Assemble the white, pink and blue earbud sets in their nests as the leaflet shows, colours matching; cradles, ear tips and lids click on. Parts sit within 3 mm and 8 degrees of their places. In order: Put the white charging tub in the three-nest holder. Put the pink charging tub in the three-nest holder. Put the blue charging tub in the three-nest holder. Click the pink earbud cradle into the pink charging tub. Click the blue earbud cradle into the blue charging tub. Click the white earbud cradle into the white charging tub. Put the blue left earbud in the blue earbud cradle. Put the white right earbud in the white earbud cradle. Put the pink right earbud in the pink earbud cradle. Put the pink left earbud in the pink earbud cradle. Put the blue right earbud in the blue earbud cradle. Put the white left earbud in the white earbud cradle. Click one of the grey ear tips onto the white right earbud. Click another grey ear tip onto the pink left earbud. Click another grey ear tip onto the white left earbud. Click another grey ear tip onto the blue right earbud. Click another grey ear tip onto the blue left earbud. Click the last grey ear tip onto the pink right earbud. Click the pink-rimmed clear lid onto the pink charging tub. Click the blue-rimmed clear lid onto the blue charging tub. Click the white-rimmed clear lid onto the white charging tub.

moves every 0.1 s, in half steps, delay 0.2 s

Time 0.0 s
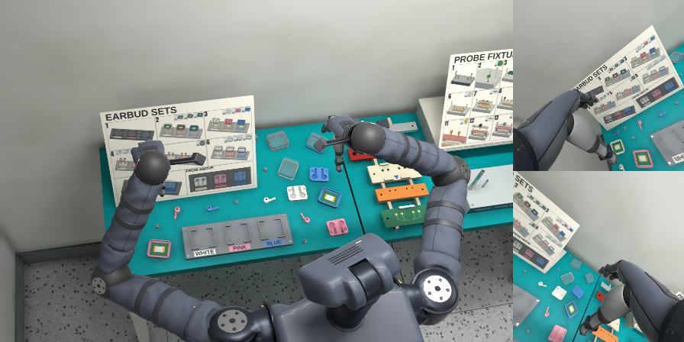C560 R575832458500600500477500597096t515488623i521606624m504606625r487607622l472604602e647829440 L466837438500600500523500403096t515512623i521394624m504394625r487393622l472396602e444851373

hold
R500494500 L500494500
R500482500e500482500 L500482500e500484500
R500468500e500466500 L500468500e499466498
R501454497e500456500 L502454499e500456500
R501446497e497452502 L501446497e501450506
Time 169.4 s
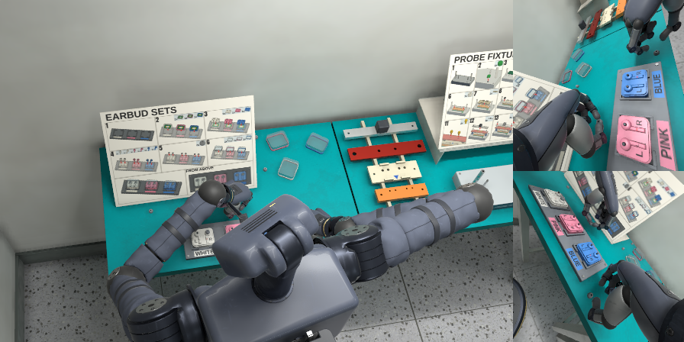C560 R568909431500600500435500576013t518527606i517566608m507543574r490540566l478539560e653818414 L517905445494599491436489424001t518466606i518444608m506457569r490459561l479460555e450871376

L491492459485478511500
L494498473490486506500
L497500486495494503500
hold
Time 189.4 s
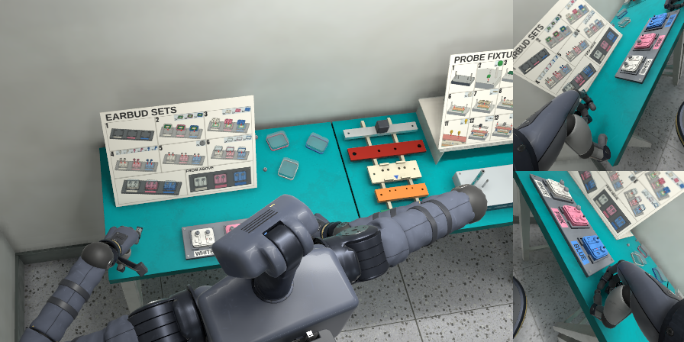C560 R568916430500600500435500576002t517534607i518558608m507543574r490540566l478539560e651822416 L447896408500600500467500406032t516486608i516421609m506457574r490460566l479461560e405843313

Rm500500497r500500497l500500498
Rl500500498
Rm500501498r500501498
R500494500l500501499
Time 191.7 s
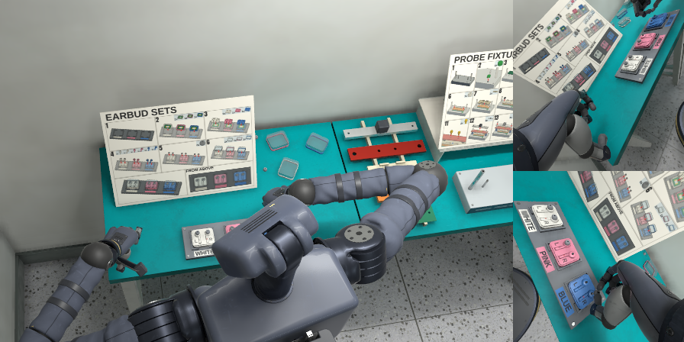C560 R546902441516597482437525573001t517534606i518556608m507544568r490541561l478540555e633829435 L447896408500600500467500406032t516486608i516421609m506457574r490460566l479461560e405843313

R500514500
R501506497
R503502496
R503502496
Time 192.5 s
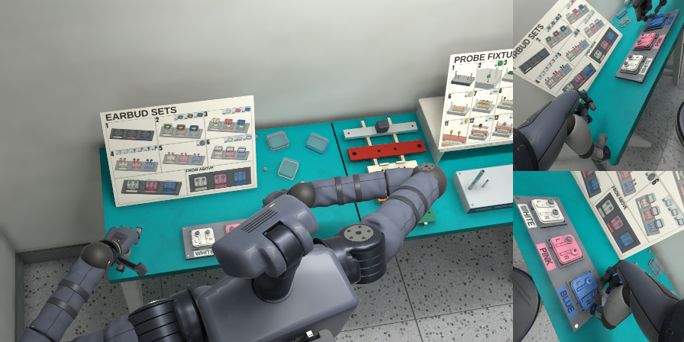C560 R547907441514597481437523574001t517534606i518556608m507544568r490541561l478540555e634831433 L447896408500600500467500406032t516486608i516421609m506457574r490460566l479461560e405843313

R501502497521500521500
R500504500511500512500
R500506500
hold
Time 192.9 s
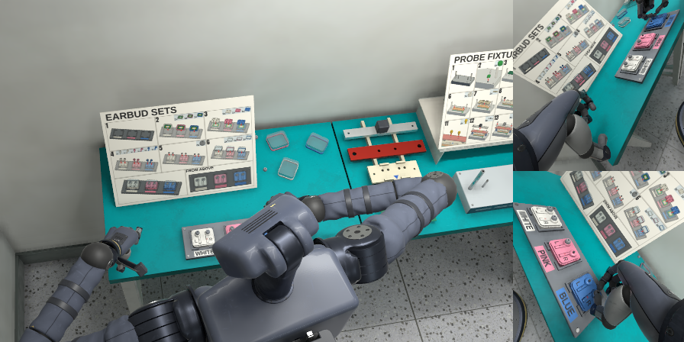C560 R547907441500600497435502576001t517534606i518556608m507544568r490541561l478540555e639832428 L447896408500600500467500406032t516486608i516421609m506457574r490460566l479461560e405843313

R500504500500500500500
hold
hold
hold
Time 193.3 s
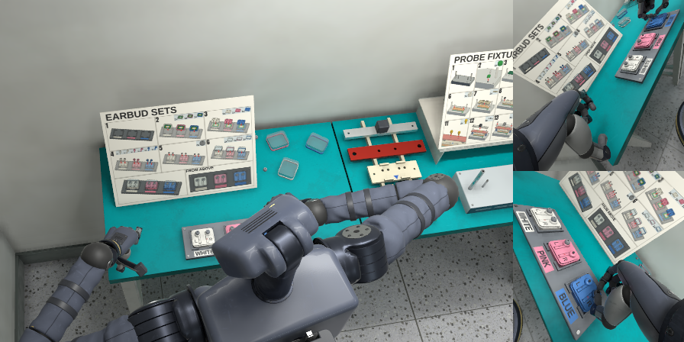C560 R546908441500600498435501576001t517534606i518556608m507544568r490541561l478540555e639832428 L447896408500600500467500406032t516486608i516421609m506457574r490460566l479461560e405843313

hold
hold
R500500500t500501500i500499500
R500498500t500500499i500499500
R500496500t500498500i500502500
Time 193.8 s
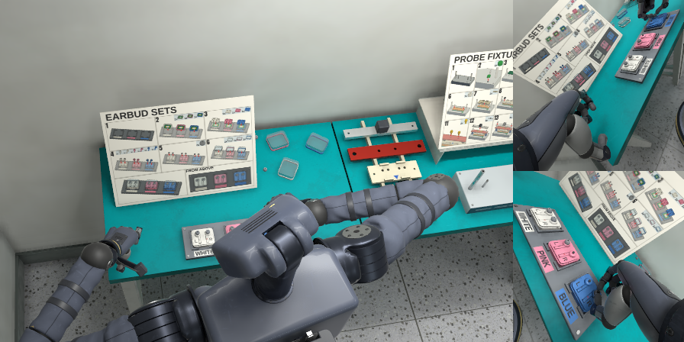C560 R546908441499600498435501576001t517534606i518556608m507544568r490541561l478540555e639832428 L447896408500600500467500406032t516486608i516421609m506457574r490460566l479461560e405843313

R500492500t500496501i500503500
R503488496t500496501i499506500m500500501r500500501
R506488494502500499500t500499500m500500503r500500502l500500502
R514494488m500499504r500499503l500499503
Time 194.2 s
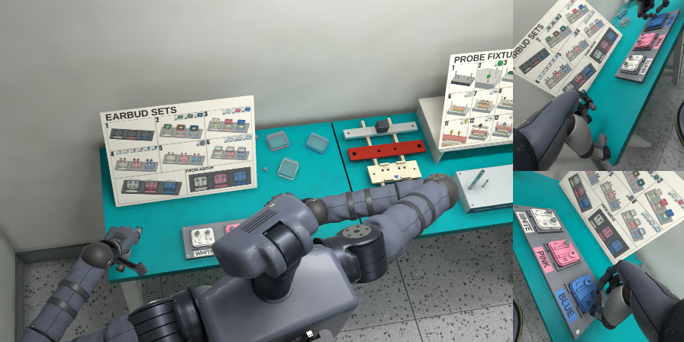C560 R547906441500600498435501576005t517531607i518559608m507544568r490541561l478540555e640831428 L447896408500600500467500406032t516486608i516421609m506457574r490460566l479461560e405843313

R517500481502500499500m499500504r500499503
R513504486r500500502l501499502
R503508494r500500502
R499512498m500500501l500500501
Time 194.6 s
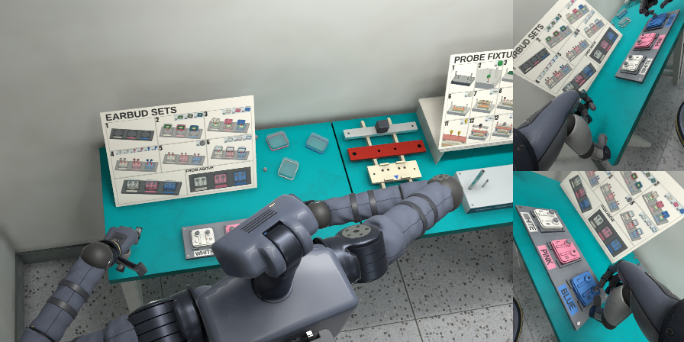C560 R549905438500600499435501576007t517531606i518563608m506544573r490540564l478539558e642830426 L447896408500600500467500406032t516486608i516421609m506457574r490460566l479461560e405843313

R500512500l500500501e496500505
hold
R502508499
hold
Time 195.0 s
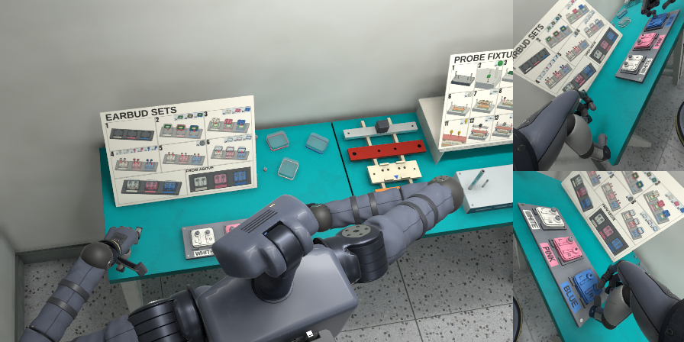C560 R549906438500600500435500576007t517531606i518562607m506543574r490540566l479539559e642830426 L447896408500600500467500406032t516486608i516421609m506457574r490460566l479461560e405843313

hold
R502496499t500496500i499506502
R503486501501498497500i499507502
R504486516503492498500t500497500i499506501
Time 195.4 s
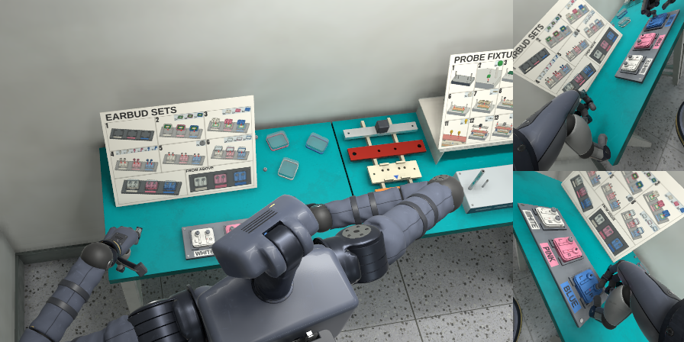C560 R549906438500600499435500576008t517530606i518563607m506544574r490540566l479539560e642830426 L447896408500600500467500406032t516486608i516421609m506457574r490460566l479461560e405843313

R507494533503486496500i500501500
R513500557506476494500i500499499
R516500578509466492500i500498499
R516500590511462491500
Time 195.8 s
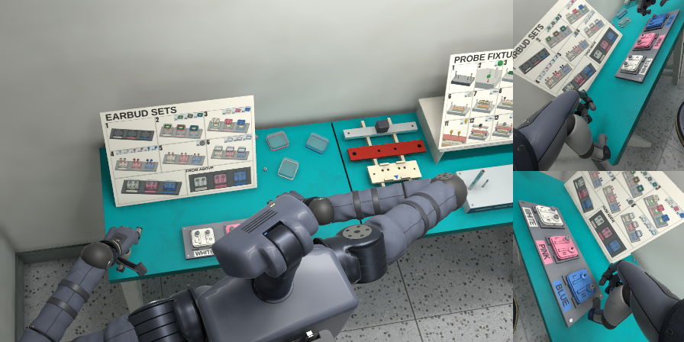C560 R551905445503600503427500568014t517527606i517568608m506544574r490540566l479539560e643826426 L447896408500600500467500406032t516486608i516421609m506457574r490460566l479461560e405843313

R511500593511460491500
R504500594512458493500
R497498593513458495500
R492500592514460497500e467480539
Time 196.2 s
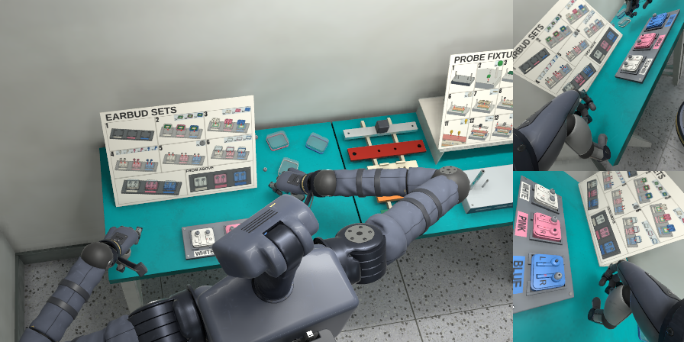C560 R554905463507599511412501547013t517527606i517567608m506544574r490540566l479539560e643822428 L447896408500600500467500406032t516486608i516421609m506457574r490460566l479461560e405843313

R487500587514462497500
R483500585514462497500
R478500579514462497500
R472500580515462498500
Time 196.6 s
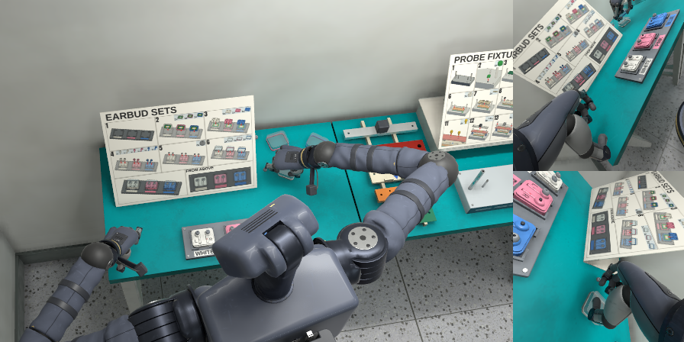C560 R551905486504597524401500515013t517527606i517567608m506544574r490540566l479539560e633818438 L447896408500600500467500406032t516486608i516421609m506457574r490460566l479461560e405843313

R465500581514462501500
R458504581514460501500
R451508580515458503500
R450512574514460504500
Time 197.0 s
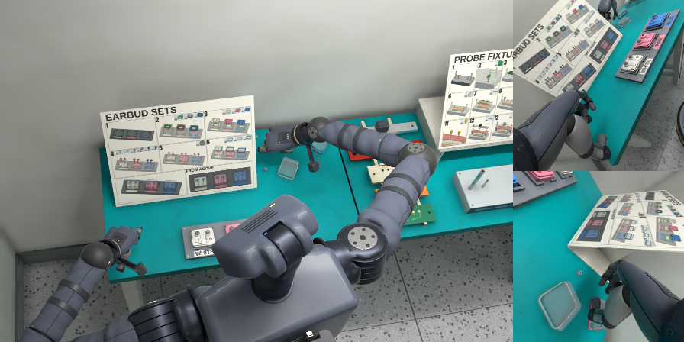C560 R543905504496594534401501486013t517527606i517567608m506544574r490540566l479539560e621825445 L447896408500600500467500406032t516486608i516421609m506457574r490460566l479461560e405843313

R453516563514464504500
R463516548511472503500
R475512533508482502500
R487506519505490502500
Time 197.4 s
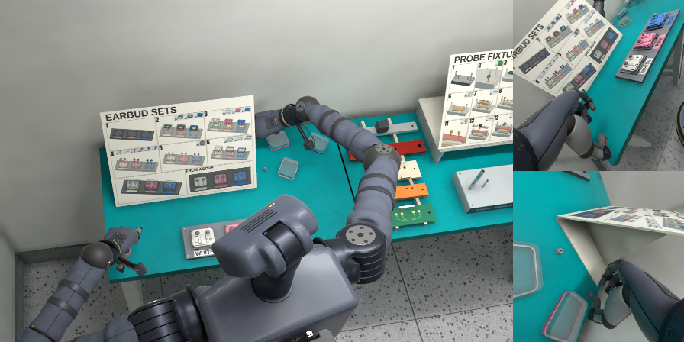C560 R533908518483590539408500460013t517527606i517567608m506544574r490540566l479539560e602835450 L447896408500600500467500406032t516486608i516421609m506457574r490460566l479461560e405843313

R495502507
hold
hold
hold
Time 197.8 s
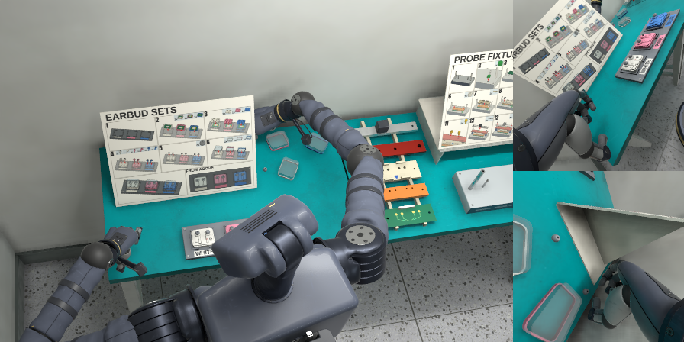C560 R531909520480589540410500456013t517527606i517567608m506544574r490540566l479539560e596837451 L447896408500600500467500406032t516486608i516421609m506457574r490460566l479461560e405843313

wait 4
R500498500
hold
hold
R500502500
R500512500
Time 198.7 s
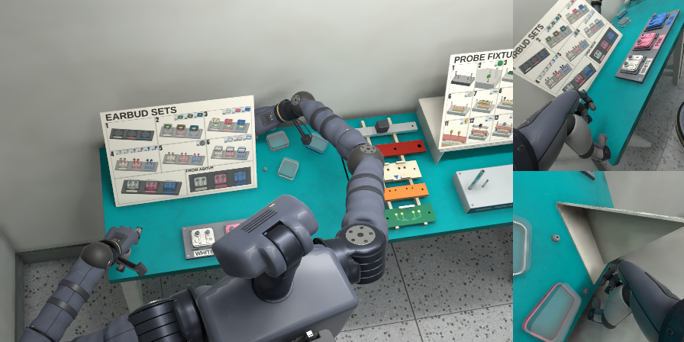C560 R531909521480589541410500456013t517527606i517567608m506544574r490540566l479539560e597837451 L447896408500600500467500406032t516486608i516421609m506457574r490460566l479461560e405843313

R500522500
R500528500
R500528500e481508499
R499522498
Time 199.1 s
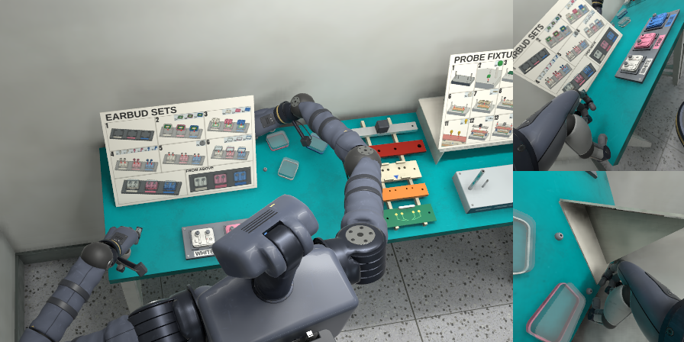C560 R531912521480589541410500456013t517527606i517567608m506544574r490540566l479539560e595838450 L447896408500600500467500406032t516486608i516421609m506457574r490460566l479461560e405843313

R501512502
R500506500
R500502500
hold
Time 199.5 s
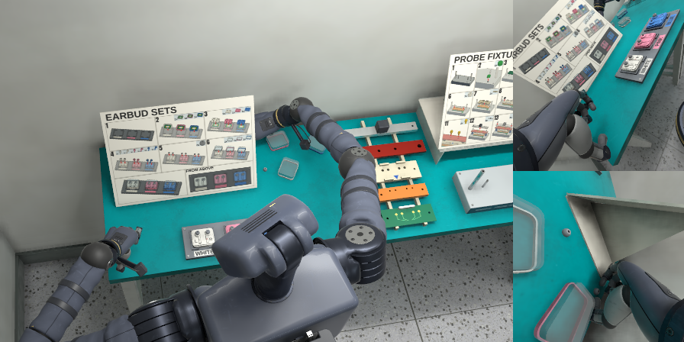C560 R531916521480589541410500456013t517527606i517567607m506544574r490540566l479539560e592840450 L447896408500600500467500406032t516486608i516421609m506457574r490460566l479461560e405843313

hold
R500500500t500508500i501492501
R500498500t500503500i500499500
Rt500502499i500498499m500500498r500500498l500500498
Rt500500499i500499499m500500497r500500497
Rm500500497l501500497
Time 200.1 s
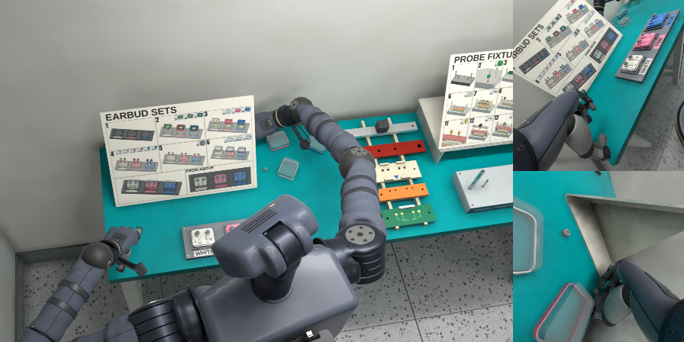C560 R531916521480589541410500456007t517531606i518563608m506544574r490540566l479539560e592840450 L447896408500600500467500406032t516486608i516421609m506457574r490460566l479461560e405843313

Rt500501501i500498501m500500502r500500502l500500502
Rt500504501i500496501l500500502
Ri500496501
Rt500504500i500496500
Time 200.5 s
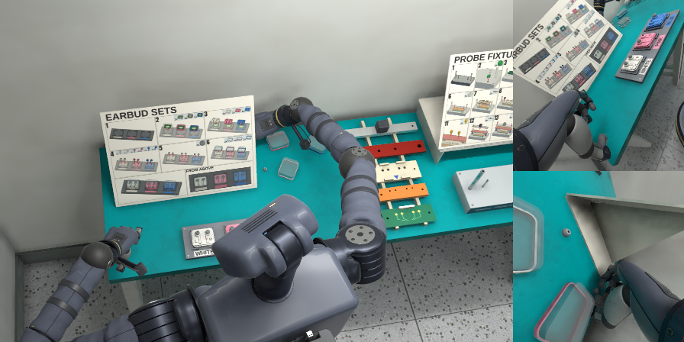C560 R531916521480589541410500456005t517532606i518561608m506543573r490540565l479539559e592840450 L447896408500600500467500406032t516486608i516421609m506457574r490460566l479461560e405843313

Ri500497500
Rt500502500
Rt500499499i500497499m500500499r500500499
Rm500500497r500500497l501500498
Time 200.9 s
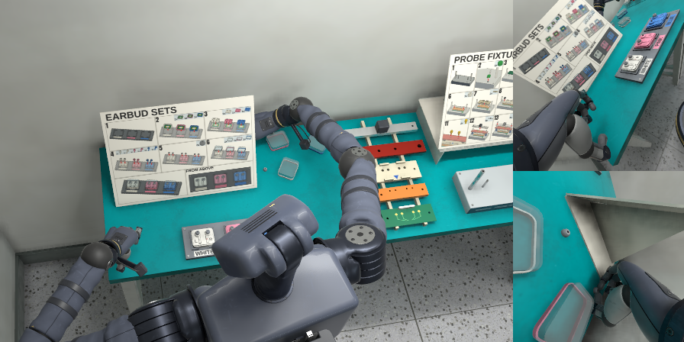C560 R530915521480589541410500456000t517536607i518558608m506544574r490540566l478539559e592840450 L447896408500600500467500406032t516486608i516421609m506457574r490460566l479461560e405843313

Rt501500499i501496499
R500498500m500500497r500500497l501500497
R500492500t500502499m500500497
R500484500i500498499r500501498l500501498
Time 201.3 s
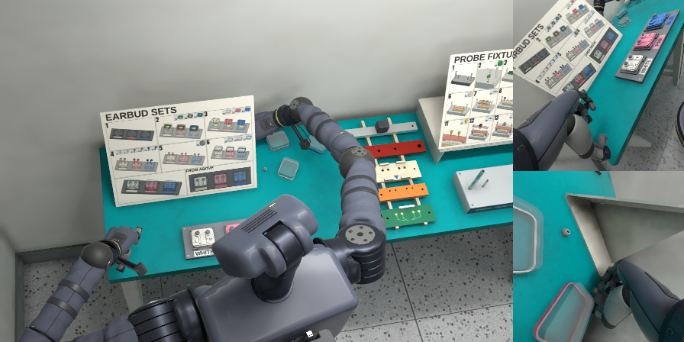C560 R531915521480589541410500456000t517535606i519556608m506543571r490540563l479539558e592840450 L447896408500600500467500406032t516486608i516421609m506457574r490460566l479461560e405843313

R500472500i500500499
R503460498t500501501i499503500m500500502r500500502l500500502
R514452488502504499500i499503501m500500503l500500502
R525452475503508496500
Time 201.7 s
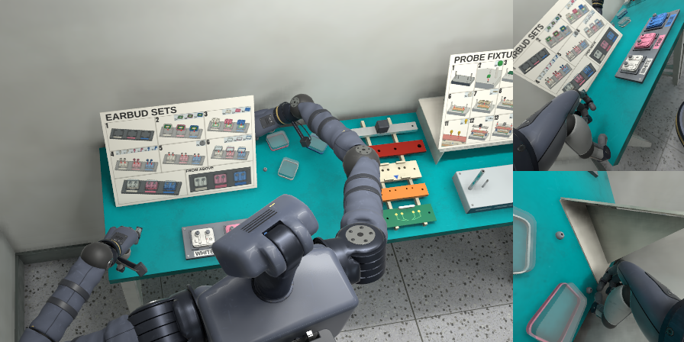C560 R531910521481589541410500457000t517537605i519555607m506543569r491541562l479540556e596837451 L447896408500600500467500406032t516486608i516421609m506457574r490460566l479461560e405843313

R539464451502514495500m500500502r499500502l500500502e594454484
R547478428502518495500m500500502e603448475
R544492411502522492500m500500502r500500502
R533498404502524492500m500500502
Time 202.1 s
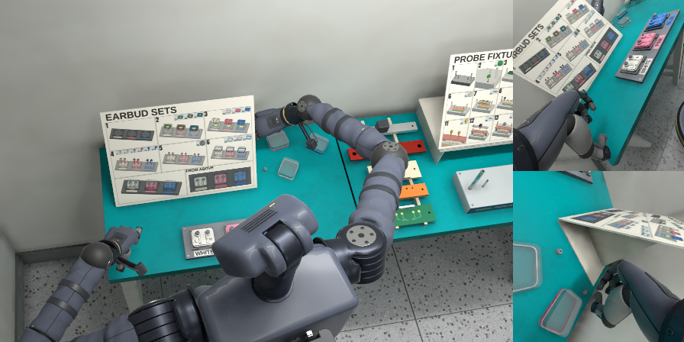C560 R537902513487589544407504464000t518537606i518557608m506543572r490540564l479540558e610830449 L447896408500600500467500406032t516486608i516421609m506457574r490460566l479461560e405843313

R516498411502524495500r500500501
R508500420500522496500
R504500425497522495500
R503502423497524495500e527520475
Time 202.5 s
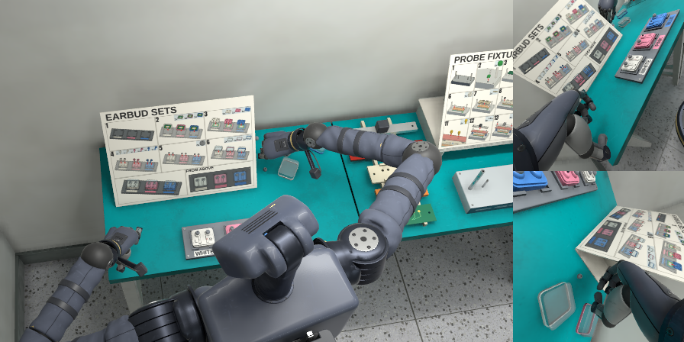C560 R544901492501588547402510483000t518537606i518557608m507543574r490540566l479540559e628818442 L447896408500600500467500406032t516486608i516421609m506457574r490460566l479461560e405843313

R501500419499528494500
R498500414500534491500 L502500499
R491498406501542490500
R485500400500548491500
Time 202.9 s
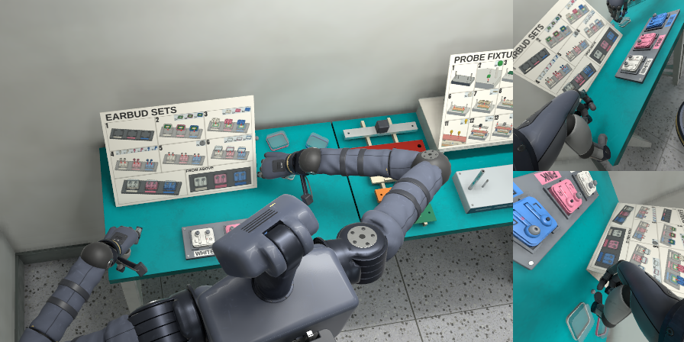C560 R545902476513589544401514500000t518537606i518557608m507543574r490540566l479540559e632821438 L447896408500600500467500406032t516486608i516421609m506457574r490460566l479461560e405843313

R484500401498554492500
R483500409498556492500
R483500420498554492500
R486500439499544494500
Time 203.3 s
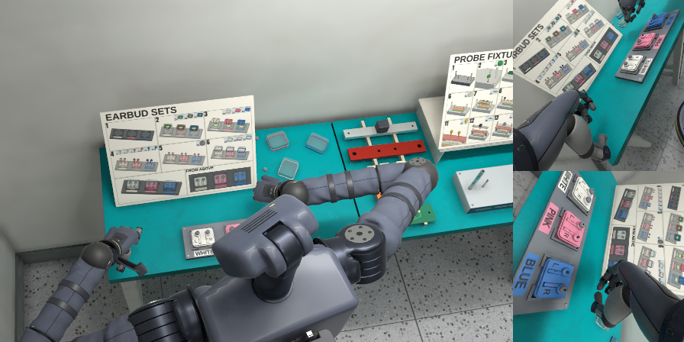C560 R543901452536587533411521541000t518537606i518557608m507543574r490540566l479540559e624834440 L447896408500600500467500406032t516486608i516421609m506457574r490460566l479461560e405843313

R491500459497530495500e448532513
R494500478498518497500e465514511
hold
R499502498
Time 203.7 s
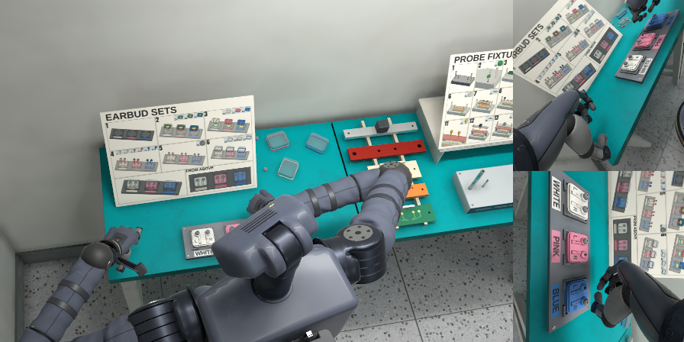C560 R541901442545587522424524561000t518537606i518557608m507543574r490540566l479540559e614842442 L447896408500600500467500406032t516486608i516421609m506457574r490460566l479461560e405843313

hold
hold
hold
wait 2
R511500515498502501500t500491500i499508500
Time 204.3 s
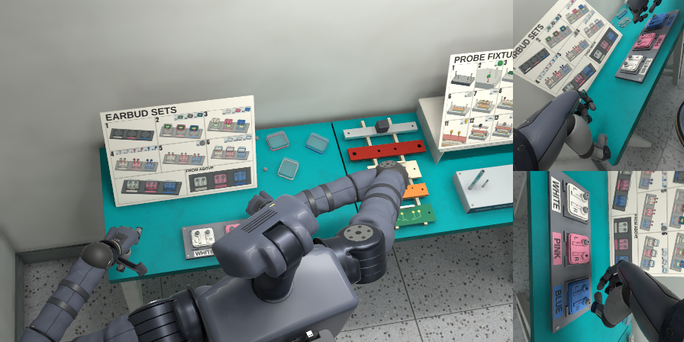C560 R541901441545587521425524561000t518537606i518557608m507543574r490540566l479540559e613842443 L447896408500600500467500406032t516486608i516421609m506457574r490460566l479461560e405843313

R521502534500502504500t500490501i499510500
R533506559499504507500
R541508578499506510500t500496500
R542508591498506513500
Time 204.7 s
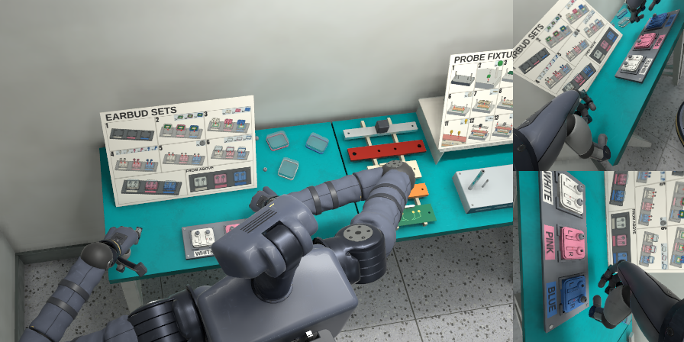C560 R543902446544587521425523562010t518529607i518565608m506543574r490540566l479540559e617840442 L447896408500600500467500406032t516486608i516421609m506457574r490460566l479461560e405843313

R537508599499508514500
R527508602499508514500
R517508603501506513500
R503508604501508513500e492488511
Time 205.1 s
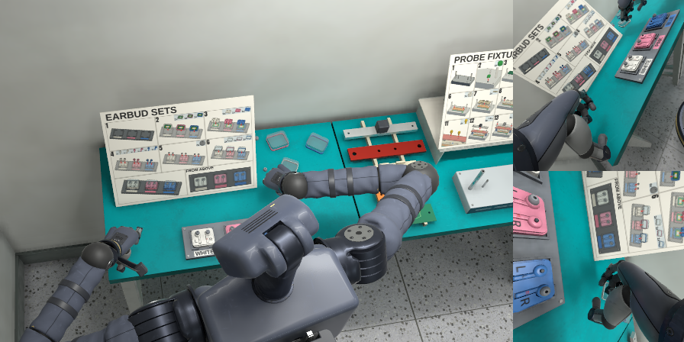C560 R552904469536592517427516566013t518527606i517567608m506543574r490540566l479540559e630832437 L447896408500600500467500406032t516486608i516421609m506457574r490460566l479461560e405843313

R490508604501508513500
R477508602500506512500
R465508597500506512500
R455508592501508513500
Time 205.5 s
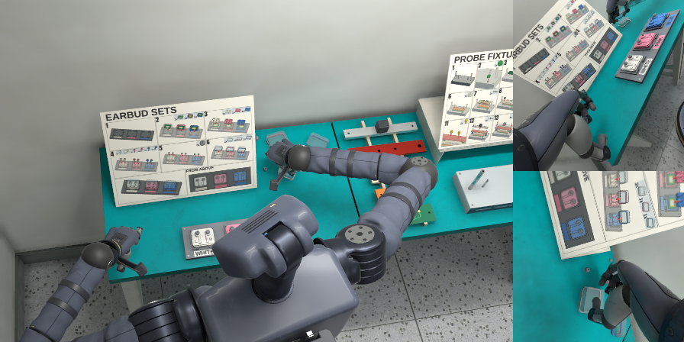C560 R551906490529595515429511570013t518527606i517567608m506543574r490540566l479540559e628831439 L447896408500600500467500406032t516486608i516421609m506457574r490460566l479461560e405843313

R448508587501508513500
R445508577502506512500
R447506564503506510500e435510523
R458506544501504506500
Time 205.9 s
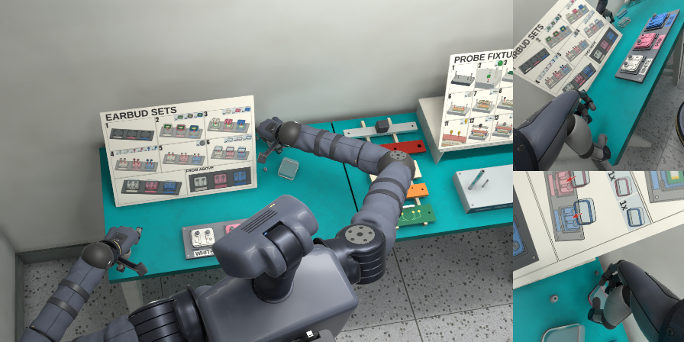C560 R540908512520597513433504574013t518527606i517567608m506543574r490540566l479540559e612835447 L447896408500600500467500406032t516486608i516421609m506457574r490460566l479461560e405843313

R471504526500502504500
R485502511
R497500502
hold
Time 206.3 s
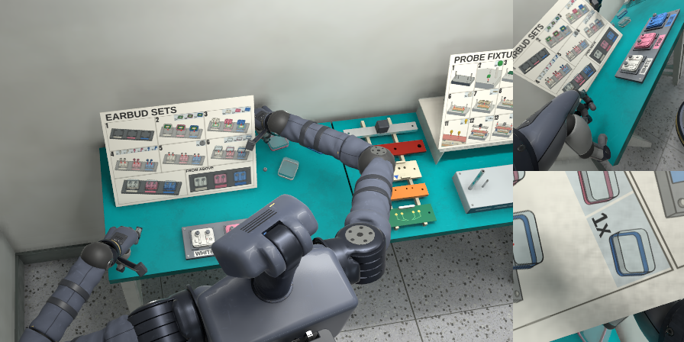C560 R533909518517598513434501576013t518527606i518566608m506543574r490540566l479540559e604836449 L447896408500600500467500406032t516486608i516421609m506457574r490460566l479461560e405843313

hold
hold
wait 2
R513498502
R527496503i499502499
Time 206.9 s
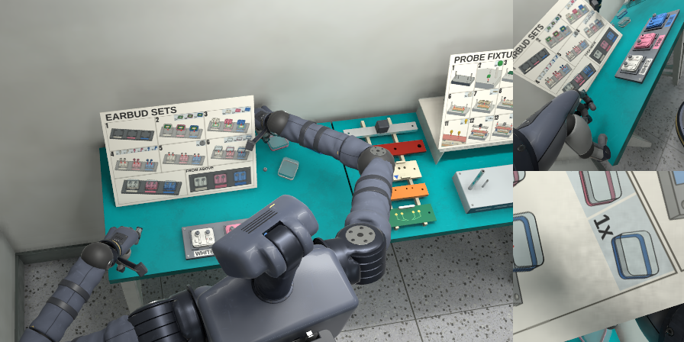C560 R533909518516598513434501575013t518527606i518566608m506543574r490540566l479540559e603836449 L447896408500600500467500406032t516486608i516421609m506457574r490460566l479461560e405843313

R532496505
R527498503
R517500502i499501500
R507500501 L501500502
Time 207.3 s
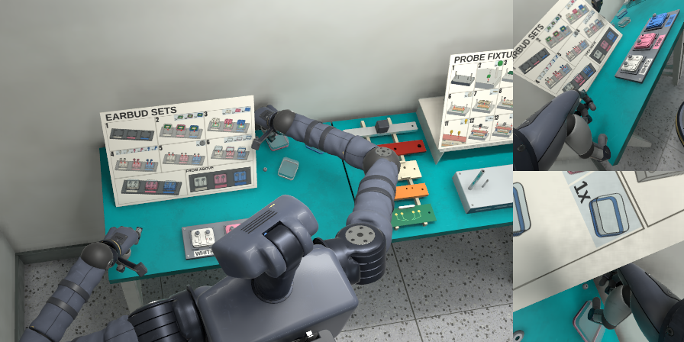C560 R539908519516598513434501575013t518527606i517567607m506543574r490540566l479540559e607835448 L447896408500600500467500406032t516486608i516421609m506457574r490460566l479461560e405843313

R503500501i499500501
hold
R500500500 L500500500
hold
hold
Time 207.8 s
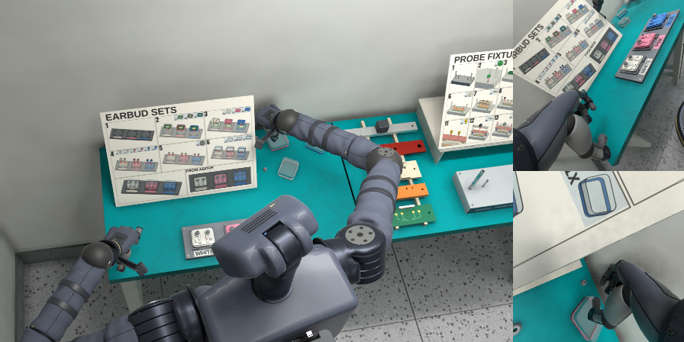C560 R540908519516598513434501575013t518527606i517567608m506543574r490540566l479540559e608835448 L447896408500600500467500406032t516486608i516421609m506457574r490460566l479461560e405843313

R486504499
R474506499i500499500
R471510498
R477516499
R487520501
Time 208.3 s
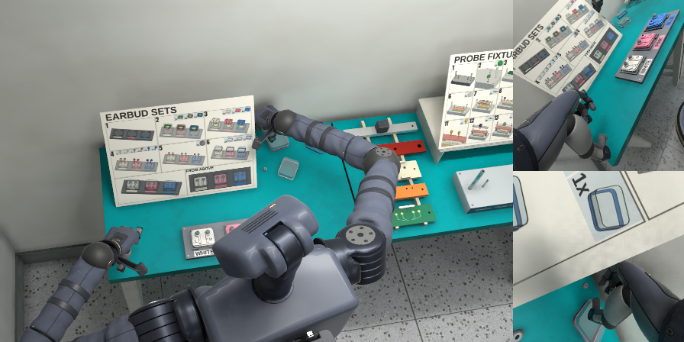C560 R536909519516598513434501575013t518527606i517566608m506543574r490540566l479540559e605837449 L447896408500600500467500406032t516486608i516421609m506457574r490460566l479461560e405843313

R494522501i499501499 L500500500
R499524503i499502499
R499522503
R500518504500502500500
